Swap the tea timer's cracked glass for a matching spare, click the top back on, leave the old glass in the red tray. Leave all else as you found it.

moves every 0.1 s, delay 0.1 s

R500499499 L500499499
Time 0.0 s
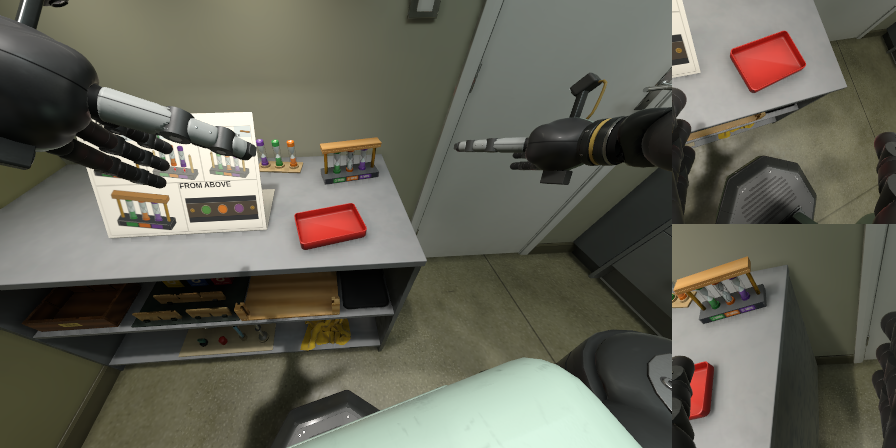C545 R580552351474550582596521518126t500425645i523574647m500574647r477574647e643540237 L462528303544573552589470466126t500576645i523426647m500426647r477426647e371506229

R500497499 L500497499
R499491499e500492501 L500492498e500492500
R499483499e500483500 L499484498e499484500
R499477498e500478500 L499477498e500479500
R500473498e500479503 L499474499e502478500
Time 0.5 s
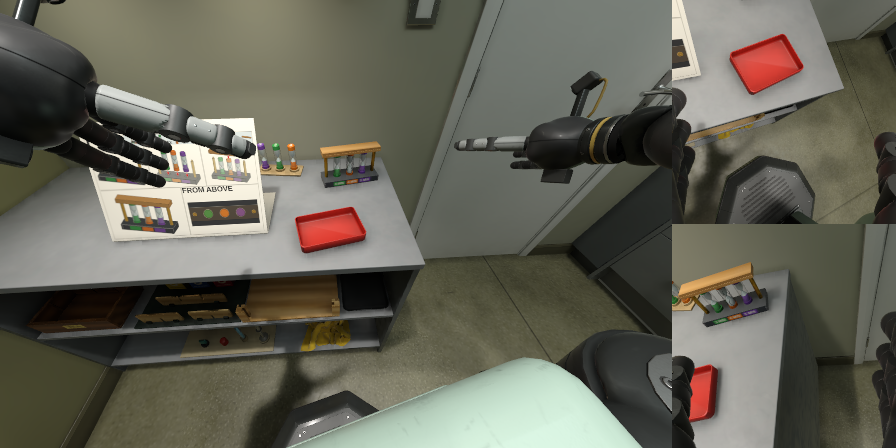C545 R580552351474550582596521518126t500425645i523574647m500574647r477574647e643541237 L462527303544573552589470466126t500576645i523426647m500426647r477426647e371507229

R500477499e500481503 L500477499e501480500
R499481499e500482501 L500481499e500481501
R499480499e500481500 L500480499e500481501
R500479499e500481500 L499480499e500481500
R500482499e500482500 L499482498e499482500
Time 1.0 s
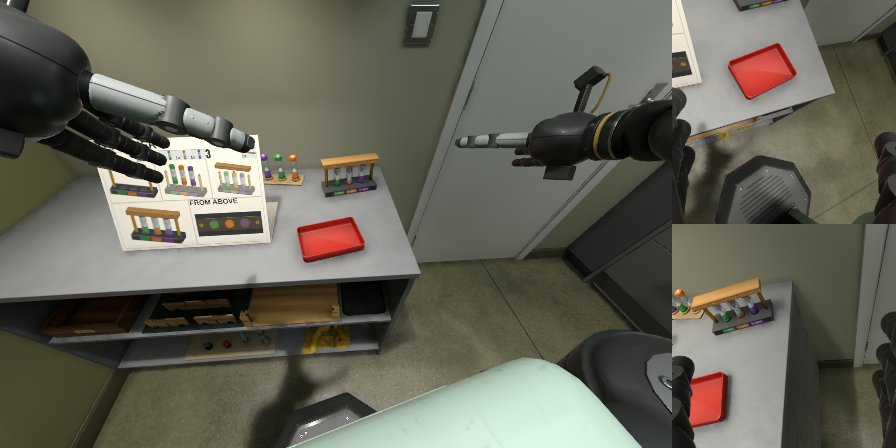C545 R580550351474550582596521518126t500425645i523574647m500574647r477574647e643541238 L462526303544573552589470466126t500576645i523426647m500426647r477426647e371506229

R500480499e500481500 L499481498e499481500
R499480498e500480500 L500480499e500480500
R499484498e500481498 L500484499e499482500
R500492499e500487497 L499492499e498489500
hold
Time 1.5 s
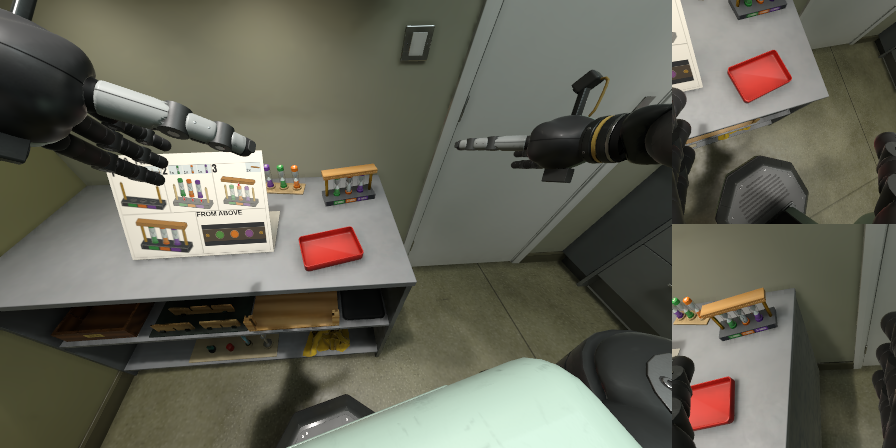C545 R580552351474551582596521517126t500425645i523574647m500574647r477574647e643541237 L462527303544573552589470466126t500576645i523426647m500426647r477426647e371506229

hold
L500499498
hold
hold
B502504495
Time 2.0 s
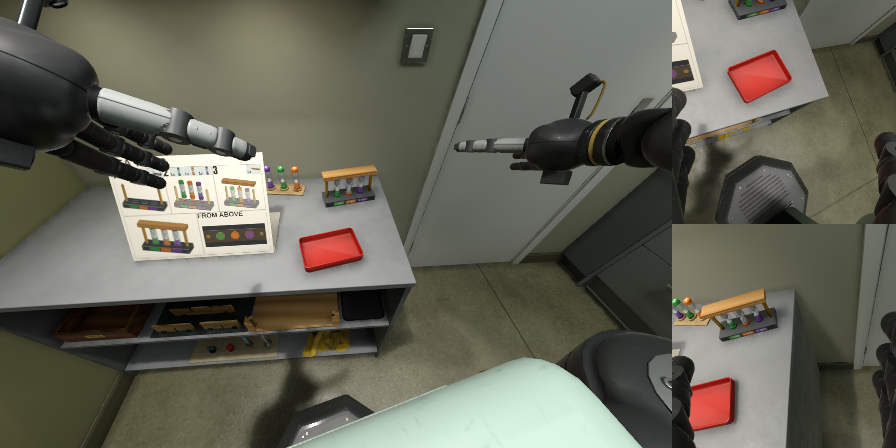C545 R580552351474551582596521518126t500425645i523574647m500574647r477574647e643540237 L462528303544573552589470466126t500576645i523426647m500426647r477426647e371506229

L500499499 B505513484
B510525471
B515536458
B520544447
B524551438
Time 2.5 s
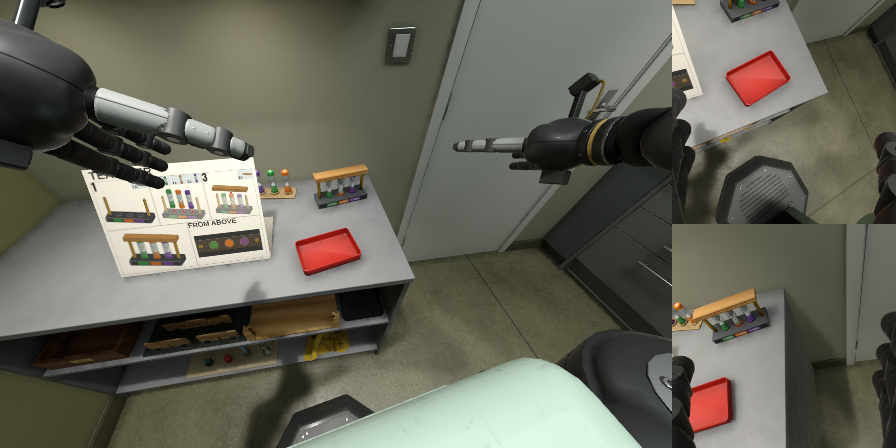C545 R580552351474550582596521518126t500425645i523574647m500574647r477574647e644540240 L461528303544573552589471466126t500576645i523426647m500426647r477426647e372506226

B526555433
B526556431
B525555433
R501499499 B524552436
B522547442
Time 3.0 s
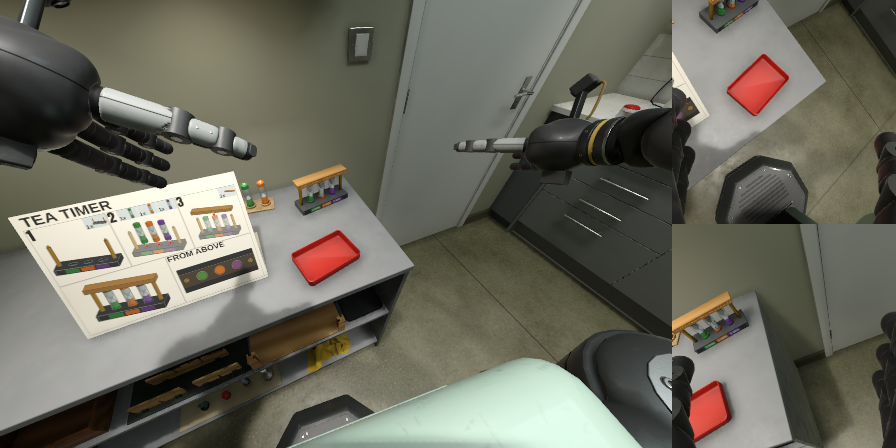C545 R580552351474551582596521517126t500425645i523574647m500574647r477574647e646540240 L462528303544573552589470466126t500576645i523426647m500426647r477426647e374506226

B518540451
B513530463
B508518477
B503508490
hold
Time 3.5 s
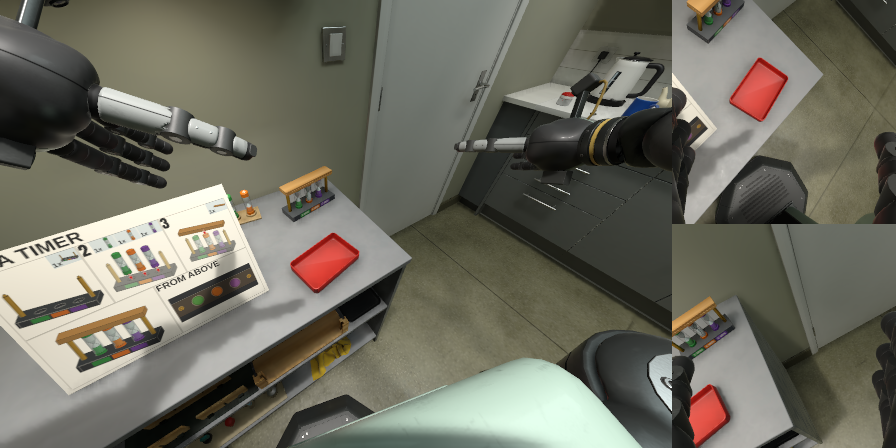C545 R581552351474551582596520517126t500425645i523574647m500574647r477574647e644540237 L462528303544573552589470466126t500576645i523426647m500426647r477426647e373506228

hold
hold
hold
hold
hold
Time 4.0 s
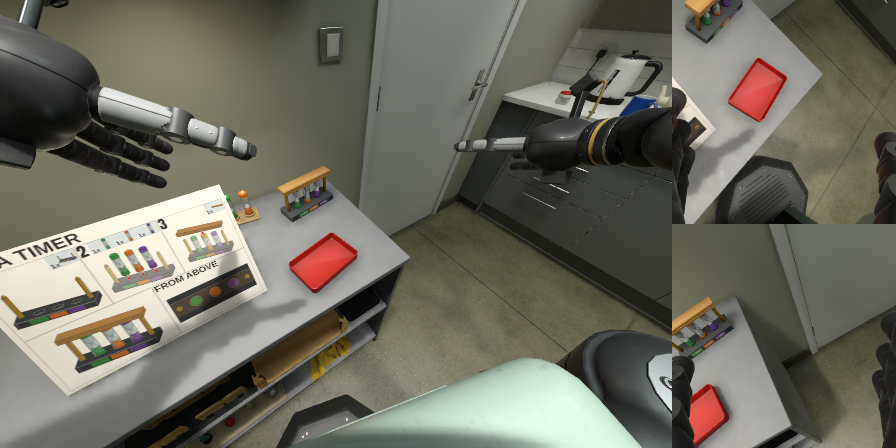C545 R580552351474551582596521518126t500425645i523574647m500574647r477574647e643540237 L462528303544573552589470466126t500576645i523426647m500426647r477426647e371506229

L500499498
hold
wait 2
Ri500505498r500505498
Ri500514493r500514493
Ri500523487r500523487
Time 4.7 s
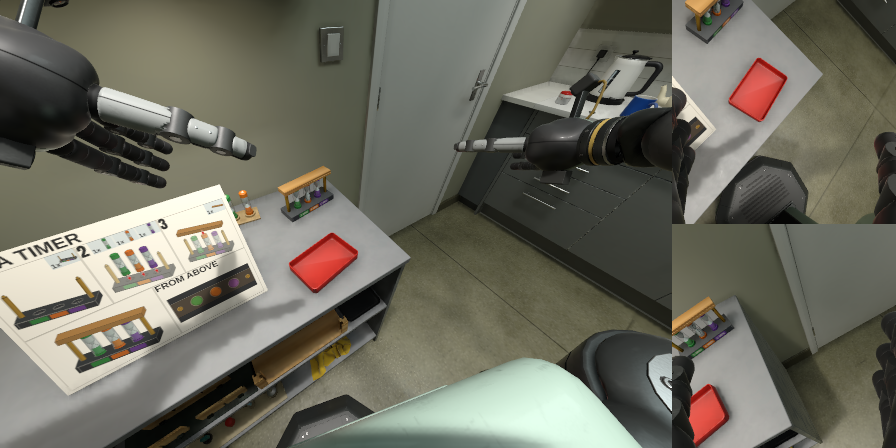C545 R580552351474551582596521517126t500425645i523575646m500574647r477575646e643540237 L462528303544573552589470466126t500576645i523426647m500426647r477426647e371506229

hold
Ri500513491r500513491
Ri500509493r500509493
hold
hold
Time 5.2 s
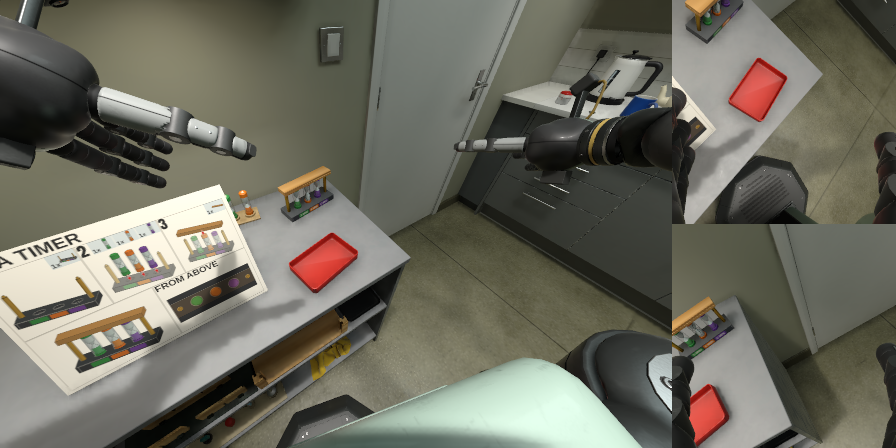C545 R580552351474551582596521517126t500424645i523599632m500574647r477599632e643540237 L462528303544573552589470466126t500576645i523426647m500426647r477426647e371506229

hold
Li500495498r500495498
Li500487494r500487494
Li500481490r500481490
Li500485491r500485491
Li500487491r500487491
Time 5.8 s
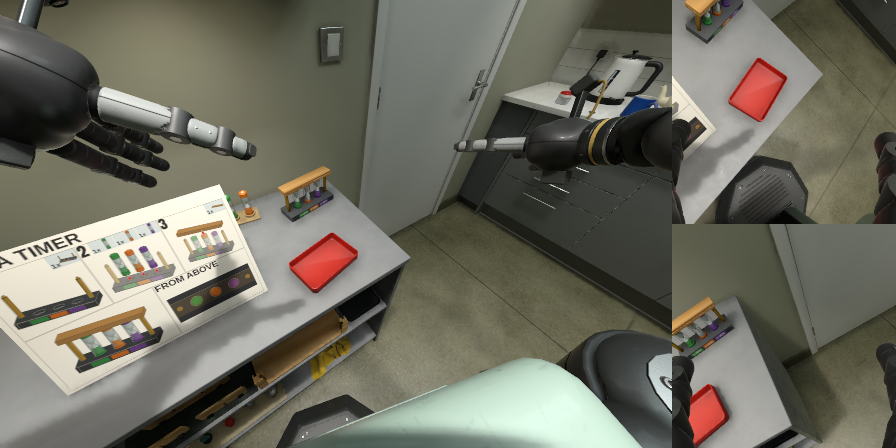C545 R580552351474551582596521517126t500424645i523603629m500574647r477603629e643540237 L462528303544573552589470466126t500576645i523411639m500426647r477411639e371506229

Li500488491r500488491
hold
hold
R498509506497497501500t500502500m500499500 L504500513498502501500t500498500m500502500
R496520515494494502500t500505500m500495500 L509501529497505502500t500495500m500505500
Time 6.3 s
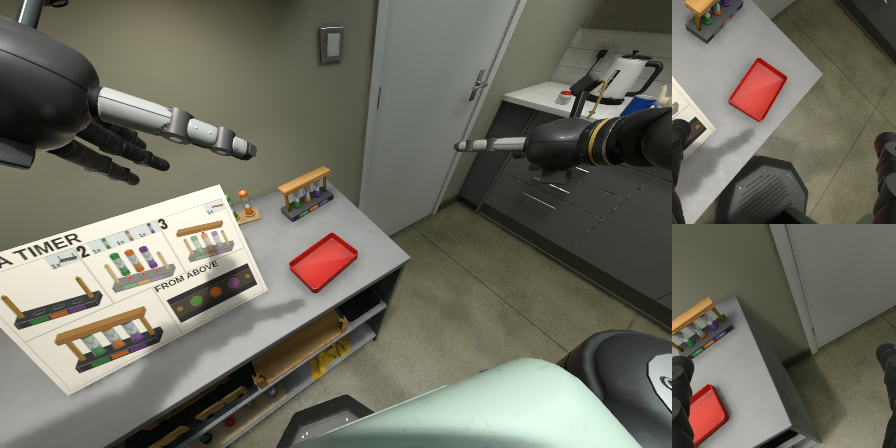C545 R580553352474551582596521518126t500425645i523603629m500574647r477603629e643540237 L462528304544573552589470466126t500576645i523398629m500426647r477398629e371506229

R494528524492491502500t500508500m500492500 L513503544495506504500t500492500m500508500
R492531527491490501500t500510500m500490500 L514504550495507505500t500490500m500510500
R490531528491491501500t500510500m500490500 L514506551496508504500t500490500m500510500
R487529527491491501500t500509500m500490500 L513507551497507504500t500491500m500510500e535486538
R484527527492491500500t500507499m500490499 L511509550497507505500t500493500m500510500
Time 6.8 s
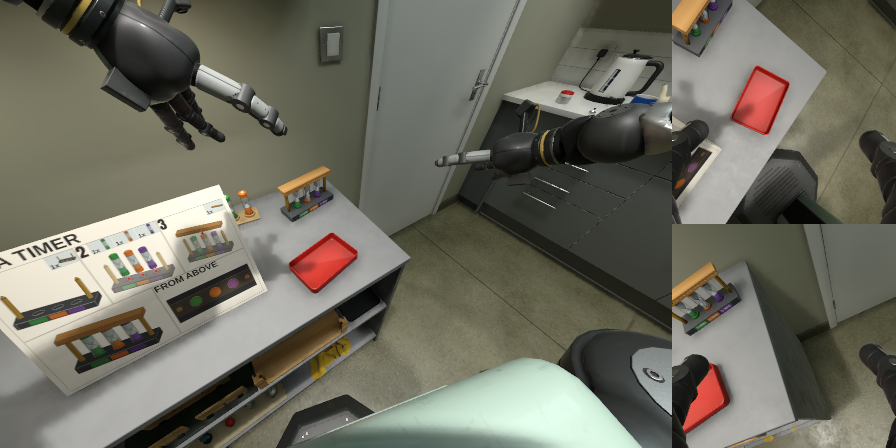C545 R575569365459562567591528530105t500437646i523603629m500560647r477603629e643541252 L469530329545581538586473457106t500563645i523397629m500440647r477397629e384498249

R482525528493492499500t500506499m500489499 L511512549498507505500t500494500m500511500
R479524530493494498500t500506500m500489500 L510515550500506504500t500494499m500511500
R477522531494495498500t500507500m500489500 L508518550500506504500t500493499m500511500
R474519530495496498500t500508500m500489500 L505520548501506504500t500492500m500510500
R473517528495496497500t500509500m500489500 L505522545502505503500t500492500m500505500
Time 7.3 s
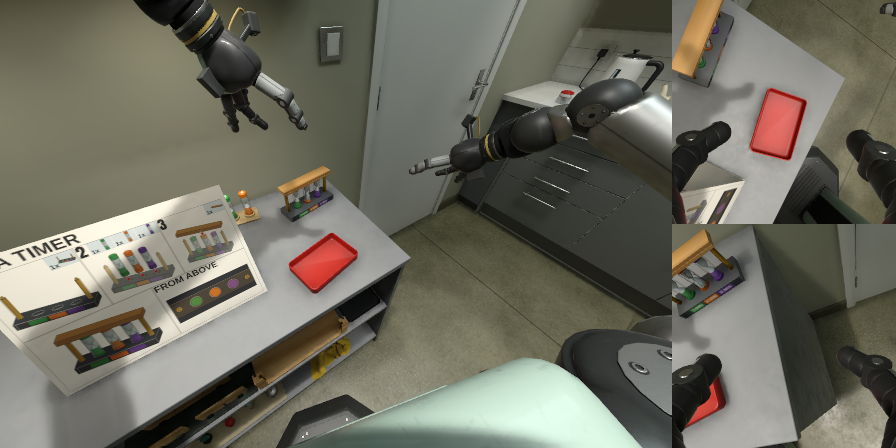C545 R564584381453571551587531538080t500446645i523603629m500544646r477603629e637549280 L475539357542586529582479447080t500554645i523397629m500456647r477397629e406495268

R471514528496497496500t500509499m500489500e470514549 L503525544503505503500t500491500m500504500
R469512529497499496500t500509499m500490500e467508547 L502528544504505503500t500491500m500502500
R468509529498500496500t500509500m500495500e466505542 L501530541505505502500t500499500m500506499e528518522
R466507528499500496500t500509500m500496500e465500538 L499533540506505502500t500490499i500502502m500522496r500502502
R464505527499501495500t500510500e464491534 L497535538507504501500t500501500i500500499m500499500r500500499
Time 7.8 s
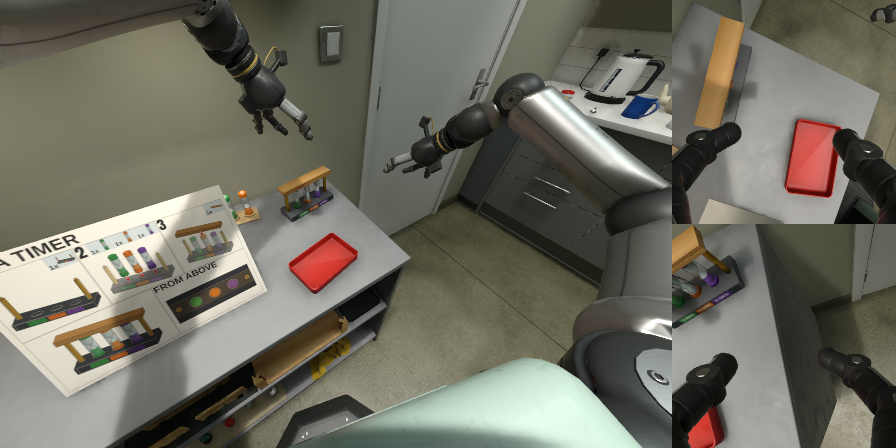C545 R549591396455577544587528540056t500457645i523603629m500531646r477603629e621556305 L477553379540587529577485438065t500545645i523397629m500462647r477397629e425502282

R464503526499502495500t500507500m500499500e462487533 L497538537507504500500t500498500
R465502526500503495500t500507499i500499501m500487497r500499501e462487529 L494539534508503500500t500497500m500491502e511533519
R465502526500503496500t500501500i500500499m500499500r500500499e459487526 L494541532509503499500t500498500i500498498m500495500r500498498
R468501523500502496500t500503500e459490523 L493539529509503498500i500498498r500498498
R472501520501502496500t500503500e460492520 L492540526508503498500
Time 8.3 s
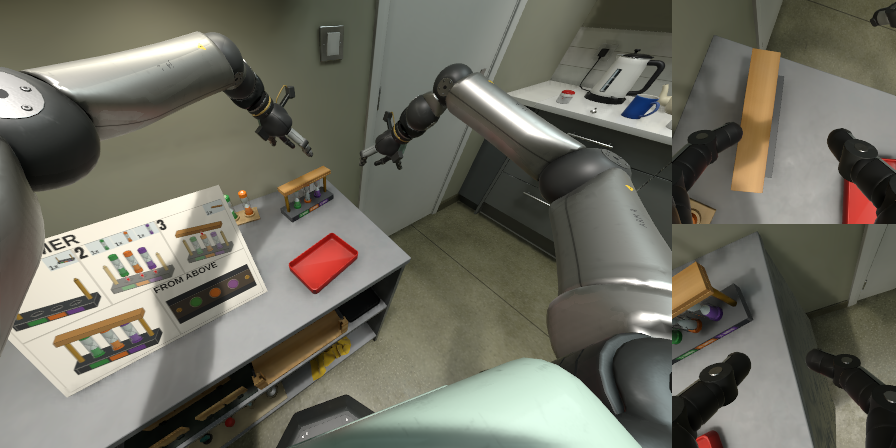C545 R529594413464582544591521536040t500467644i523601630m500524646r477601630e600550322 L475576402543582538571495430061t500541645i523401633m500462647r477401633e433518293

R478501515501502497500i500502498r500502498 L493530519507502499500
R484500511500501498500i500502498r500502498 L496521511505501499500i500498498r500498498
R491499504 L498508503i500495496r500495496
L498503499
R500498498i500502498r500502498 L498499497501500500500i500494494r500494494
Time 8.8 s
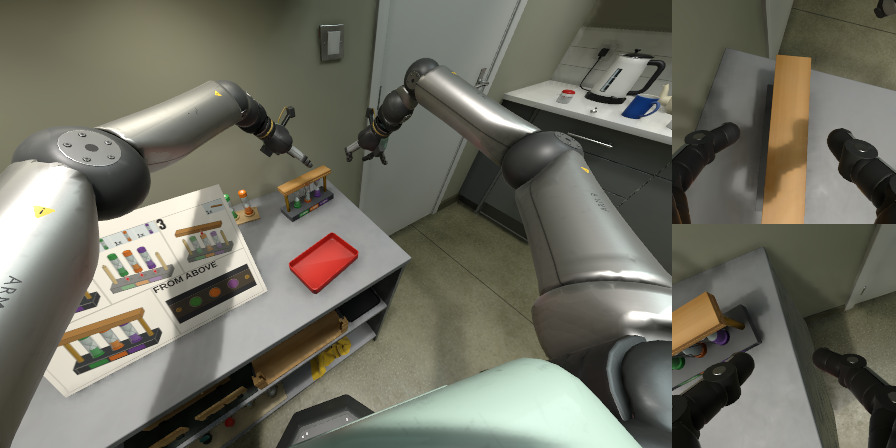C545 R520595419468584544592517535041t500469645i523598633m500528646r477598633e586546328 L473588411545578543569500428062t500541645i523402633m500461646r477402633e435532297

L499499497i500497497r500497497
Ri500505495r500505495 Li500497497r500497497
hold
hold
L499499496
R499498497 L499498495
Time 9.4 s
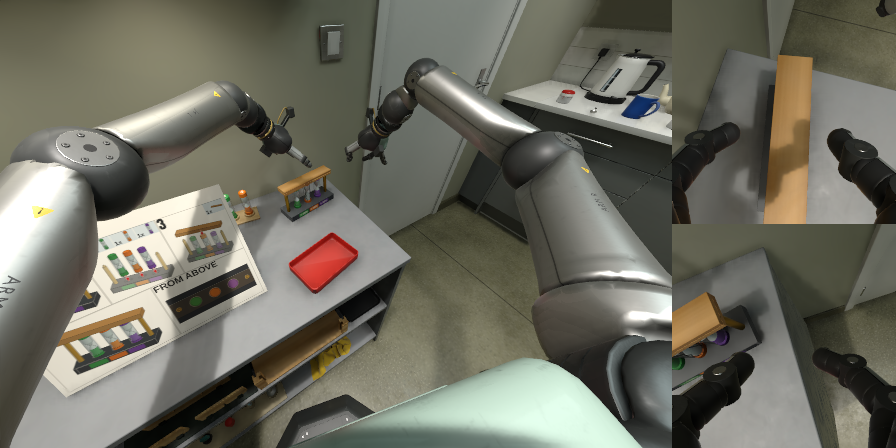C545 R520595419468584545592517535041t500469645i523598633m500528646r477598633e586546328 L473588411545578543569500427062t500541645i523400631m500461646r477400631e435532298

L499498495
hold
hold
hold
L502510497t500497500i500498498m500503500r500498498
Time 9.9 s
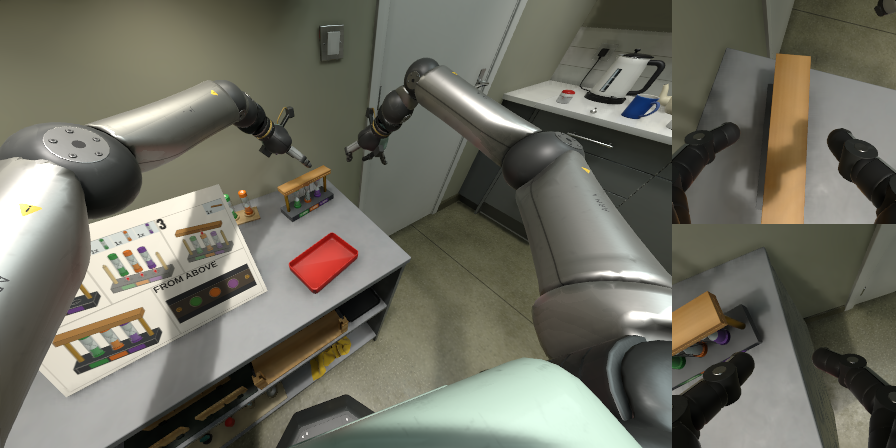C545 R520594419468584545592517535041t500469645i523598633m500528646r477598633e586546328 L473588410545578543569500427062t500541645i523400631m500461646r477400631e433531297

L504520496500501499500t500492499i500499499m500512499r500499499
L505527496t500499500i500498498m500501500r500498498
L503529497t500496500m500505500
L502527497t500501500i500496496m500497500r500496496
L500520498m500498500
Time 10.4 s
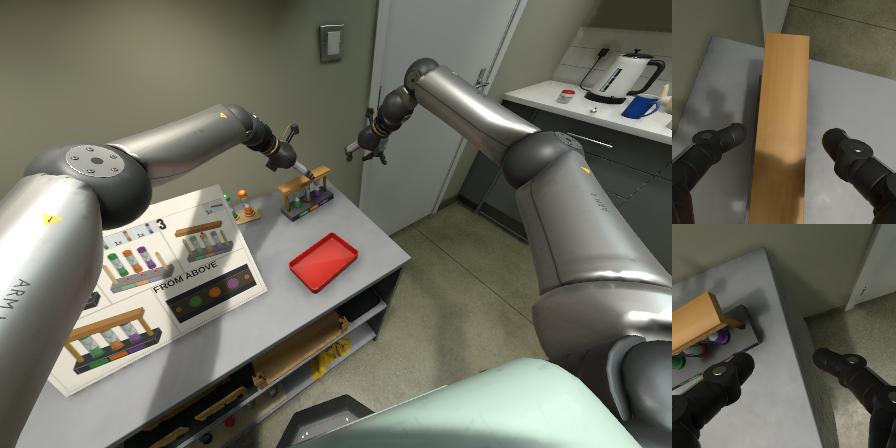C545 R520594419468584545592517535041t500469645i523598633m500528646r477598633e586546328 L475601410546578543568500427052t500536645i523401632m500467646r477401632e433536298

R499498498 L499515497t500501500
L499510497
L499505497
hold
hold
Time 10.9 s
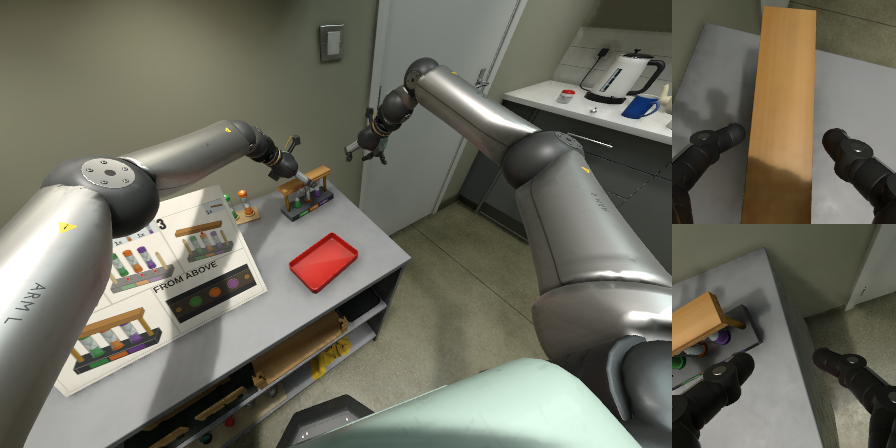C545 R520594419468584545592517535041t500469645i523598633m500528646r477598633e586546328 L475607410546578543568500427055t500537645i523400632m500465646r477400632e432540299

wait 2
Lt500496500i500497497m500503500r500497497
Lt500495500m500505500
Lt500495500
Lt500495500m500505500
Lt500495500m500505500
Lt500495500
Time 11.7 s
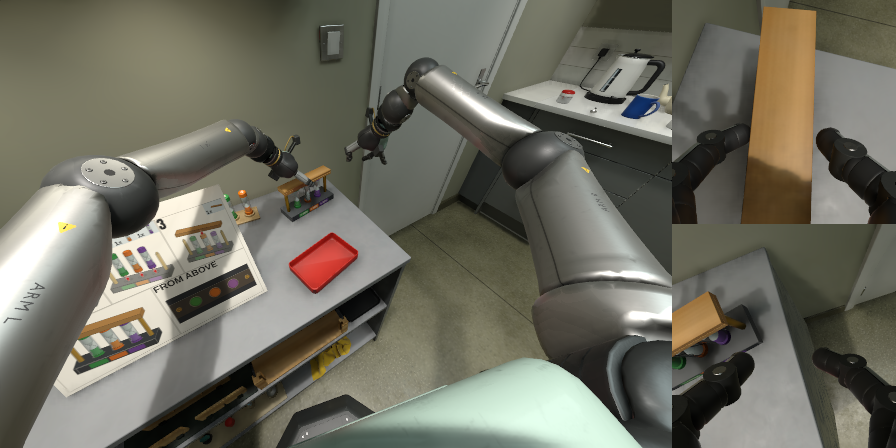C545 R520594419468584545592517535041t500469645i523598633m500528646r477598633e586546328 L475607410546578543568500427044t500532645i523401632m500470646r477401632e432540299

Lt500495500m500499500
Lt500495500
Lt500499500m500501500
Lt500488497i500498498m500520495r500498498
Lt500477491i500501501m500537485r500501501
Lt500468485i500504503m500547476r500504503
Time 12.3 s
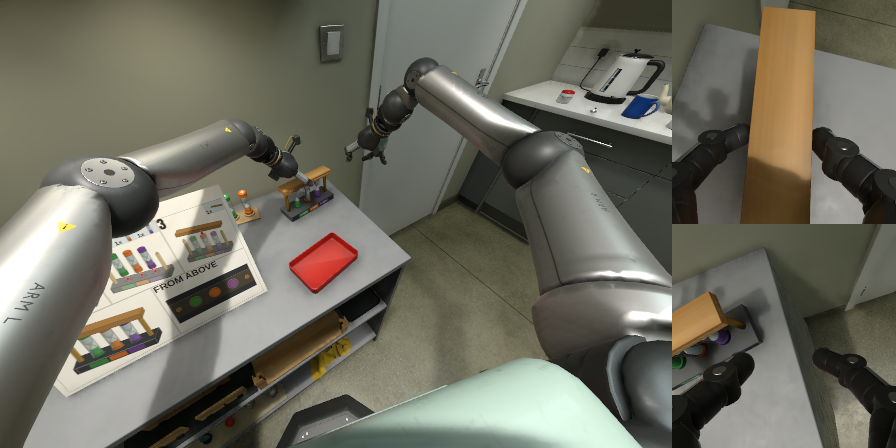C545 R520594419468584545592517535041t500469645i523598633m500528646r477598633e586546328 L475607410546578543568500427038t500527645i523401633m500471646r477401633e432540299

L500497498i500505504m500545476r500505504
L499494498t500468485i500506504m500546476r500506504
L499491498i500506504r500506504
L499488497i500505504r500505503
L499487497i500506504r500506504
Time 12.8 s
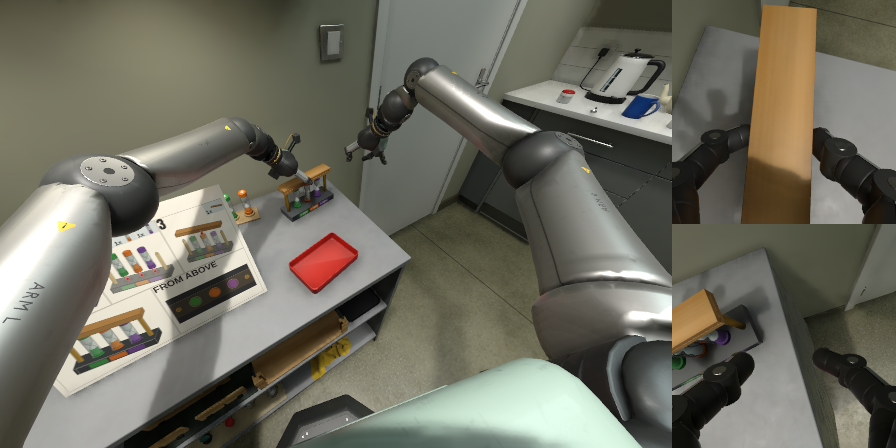C545 R520594419468584545592517535041t500469645i523598633m500528646r477598633e586546328 L475605410546578543568500427035t500525644i523409638m500472646r477409638e432540299

L499484498t500469486r500506504
L500486498i500502501r500505503
L501492498
Li500501500r500501500
Li500502501r500501500
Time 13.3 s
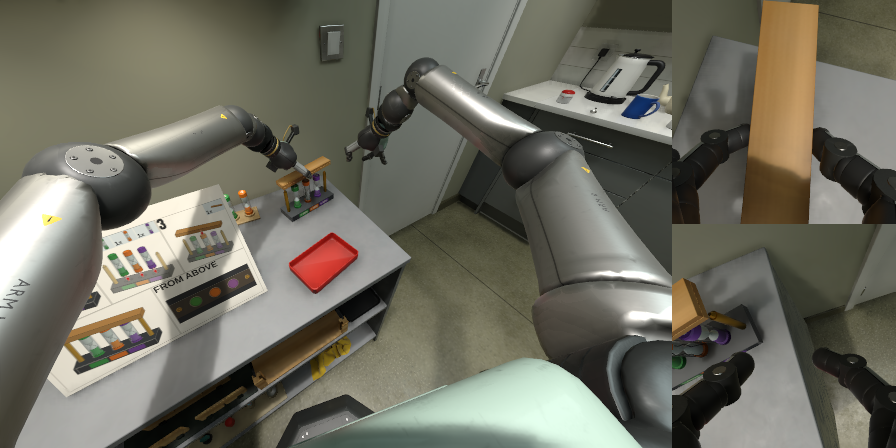C545 R520594419468584545592517535041t500469645i523598633m500528646r477598633e586546328 L475599410546577543568500427035t500525644i523414642m500472646r477416643e432536298

Li500503502r500502501
R496493497 L499499491499500501500i500504502r500503501
R491483496500498499500e490485502 L501499478498498502500
R481476494500498497500e480475504 L502499466497497503500i500501500r500503501
R471473492501500496500e472472505 L502500456496496504500i500501500r500503501
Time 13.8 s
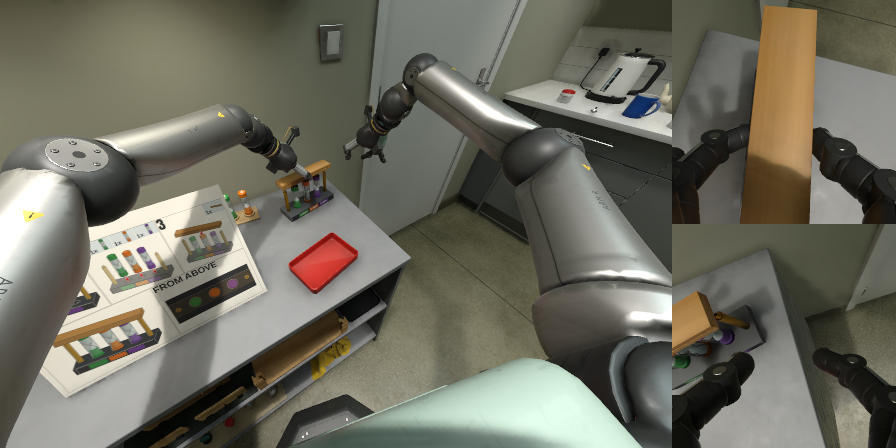C545 R518592418468584544592517536041t500469645i523598633m500528646r477598633e584543328 L476600406544579542569500428035t500525644i523419644m500472646r477420644e428532296

R463481490501504496500e468473504 L502503451496495504500i500502501
R460494490502510496500 L501504451496495503500e477479485
R459506490503513496500 L500507451496495502500i500503501e479483486
R461514490503514497500 L498510452497494501500
R464518491502515497500 L496512453498494501500
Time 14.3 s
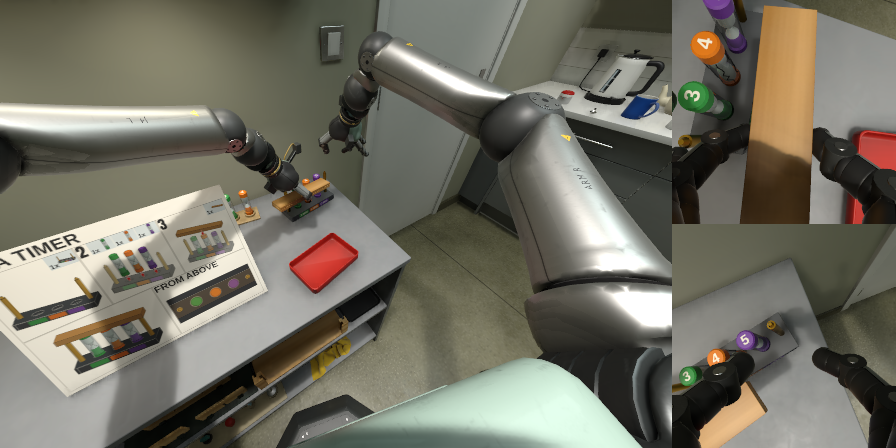C545 R500586415480584550596509525041t500470645i523598633m500528646r477598633e569533331 L477603381535584541576500435035t500525644i523421645m500472646r477422645e413519288

R465519491502515496500 L495512454499494500500
R466517491503514496500 L494514455499494498500
R470515492502512497500 L493514460500494498500
R475513493502510498500 L494512467501495498500
R482511494501508498500 L496509476501497498500
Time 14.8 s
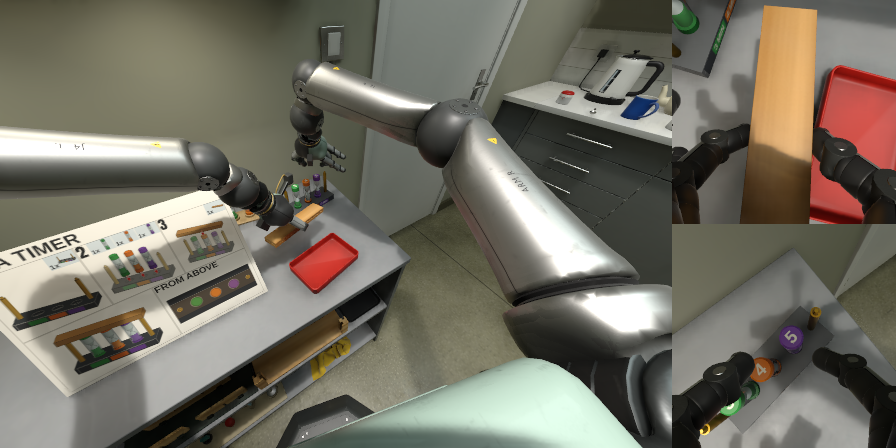C545 R482596411499583556600502499041t500470645i523598633m500528646r477598633e544536331 L474610358531584544583498444035t500525644i523423645m500472646r477422645e400518280

R489506496501505498500 L498506485500498499500
R496502498
R501500498500501500500
hold
L501499499
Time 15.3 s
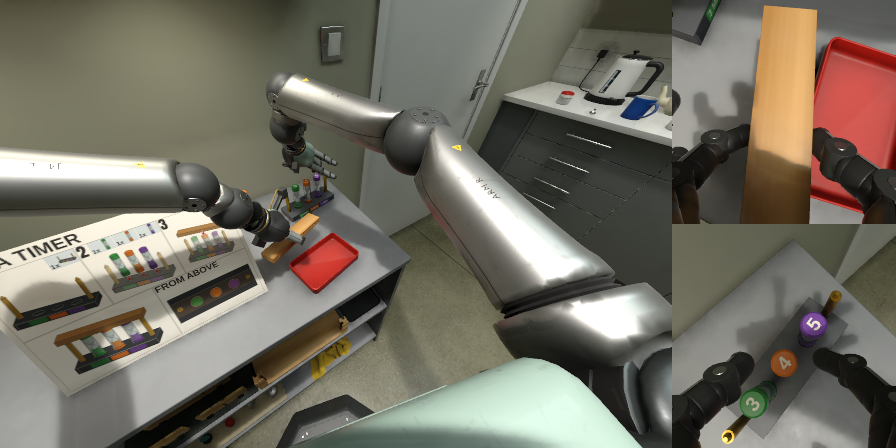C545 R476599410506582557600500490041t500470645i523598633m500528646r477598633e533537329 L472613351531583546585497447035t500525644i523423645m500472646r477422645e396519278

hold
hold
R502499499 L501499500
L502499501
hold
hold
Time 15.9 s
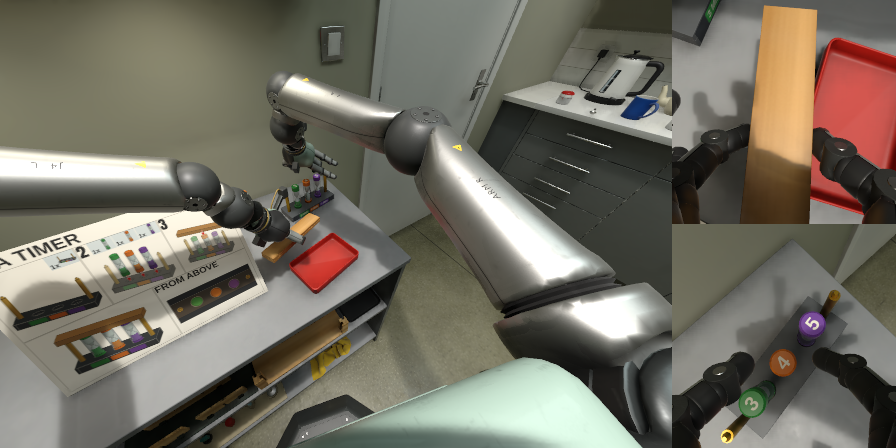C545 R476599410506582557600500490041t500470645i523598633m500528646r477598633e534537329 L472614351531583546585497447035t500525644i523423645m500472646r477422645e396519278

hold
R499509499
R498519499 L500499499
R498523498
R499520498
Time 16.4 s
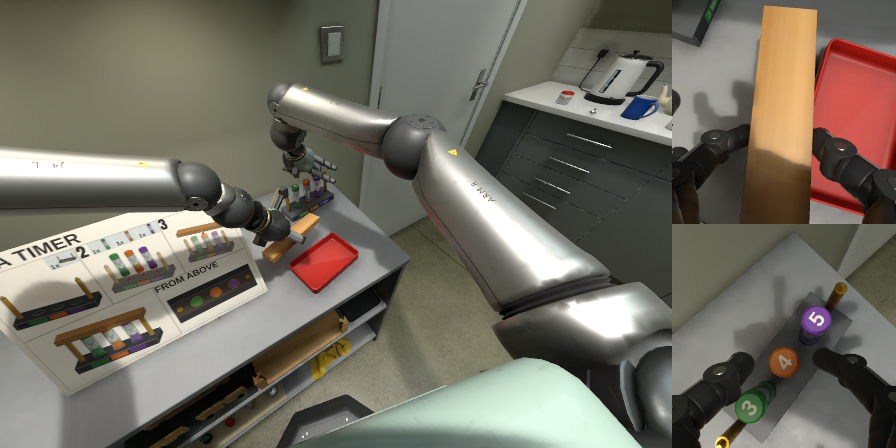C545 R476605410506582557600500490041t500470645i523598633m500528646r477598633e533539329 L472614351531583546585497447035t500525644i523423645m500472646r477422645e396519278

R501515499
R501510499
R501505498
hold
hold
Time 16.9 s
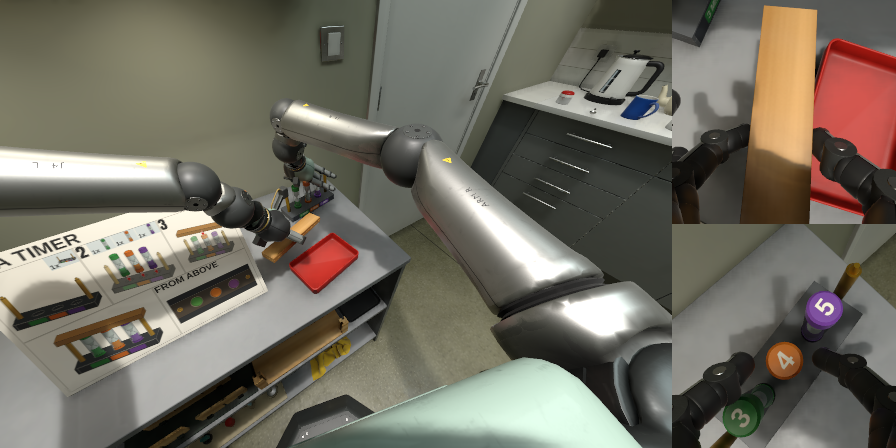C545 R475611410506582557600500490041t500470645i523598633m500528646r477598633e533544330 L472614351531583546585497447035t500525644i523423645m500472646r477422645e396519278

R501499499m500499500
Rt500504500m500495500
hold
Rt500504500m500495500
Rt500504500m500495500
Rt500504500m500495500
Rt500504500m500495500
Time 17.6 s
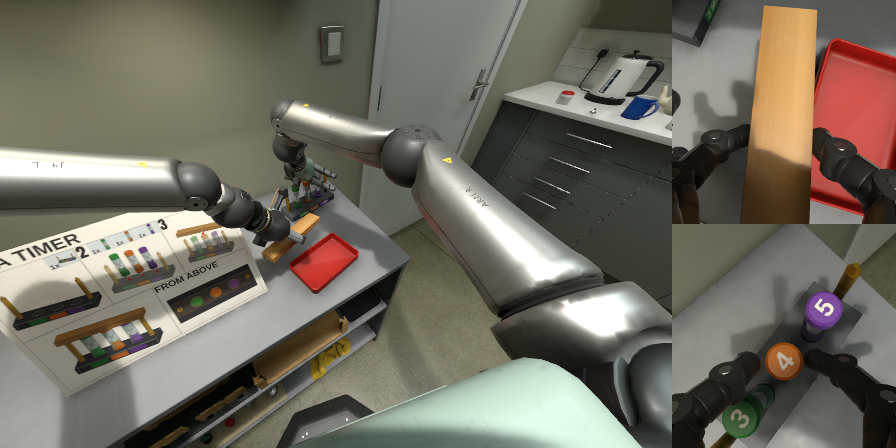C545 R475611410506582557600500490029t500474644i523598633m500521646r477598633e533544330 L472614351531583546585497447035t500525644i523423645m500472646r477422645e396519278

Rt500504500m500495500
Rt500504500m500495500
Rt500501500m500497499
Rt500504499i500503497m500491497r500503497
Rt500508497i500499500m500486494r500499500
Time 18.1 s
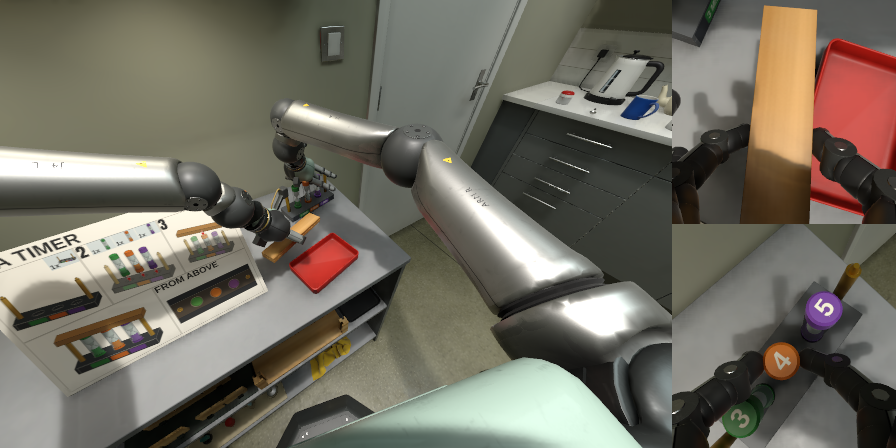C545 R475611410506582557600500490023t500477645i523598633m500518647r477598633e533544330 L472614351531583546585497447035t500525644i523423645m500472646r477422645e396519278

Rt500510497i500496503m500485494r500496503
R501494499t500511496i500496503m500484494r500496503
R501488498i500497502m500485494r500497502
R501483498i500499501r500499501
R501481499
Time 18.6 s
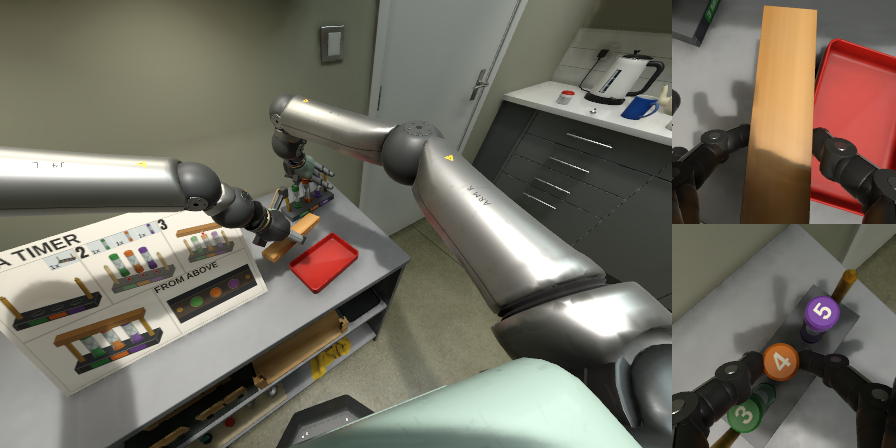C545 R475608410506582557600500490020t500478644i523589640m500516646r477589640e533542330 L472614351531583546585497447035t500525644i523423645m500472646r477422645e396519278

R500481499
R501486498t500510497i500500499r500500499
R501491498
hold
hold
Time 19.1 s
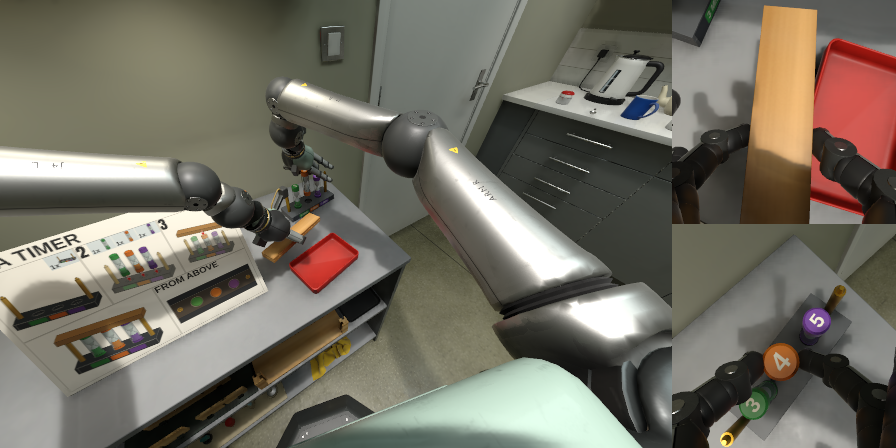C545 R476601410506582557600500490020t500478644i523586642m500516646r477586642e533538329 L472614351531583546585497447035t500525644i523423645m500472646r477422645e396519278

hold
R513500495500495500500
R525500490501489500500
R535500487501485500500e561495509
R538502482500483500500e566493503
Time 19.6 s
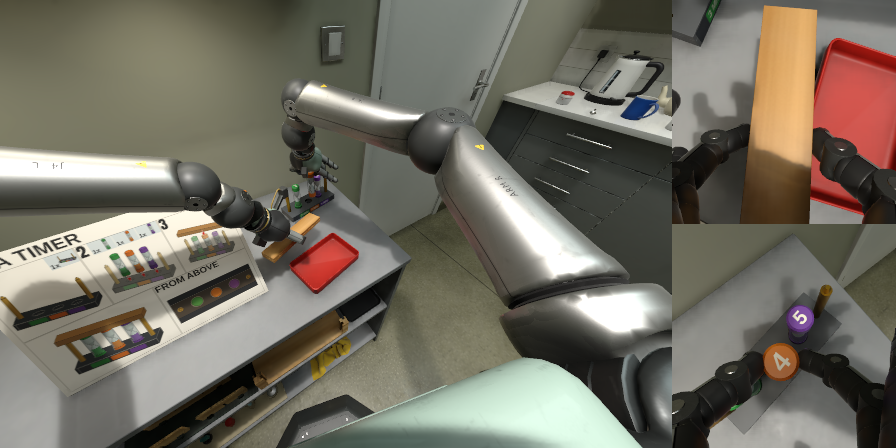C545 R482601407500582558600500501020t500478644i523584643m500516646r477584643e544538331 L473614351531583546585497447035t500525644i523423645m500472646r477422645e396519278

R536502478500483500500
R533501475500483499500
R529501472500482499500
R526501470499482500500
R523501466499482500500
